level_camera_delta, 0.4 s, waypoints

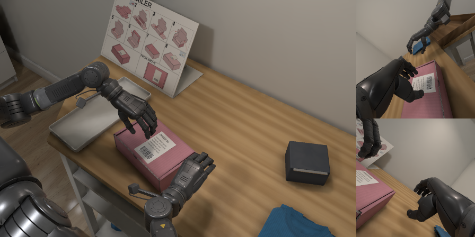R 45 923 638, 37 74 56, 41 -67 62, 55, tips 15 12 124, 21 82 125, 4 82 125, -13 83 121, -27 83 109. L -126 907 773, 25 95 -16, -81 30 50, 48, tips 15 -15 125, 21 -79 126, 4 -78 126, -13 -77 122, -27 -79 110. Base. Camera 1047, -1 74 68, 100 1 0

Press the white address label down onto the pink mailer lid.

R500500500500500500502t500499500i500501500m500500500r500501500l499503500 L418473562499499499509t500504500i500496500m500495500r500493500l500493500 B500500500
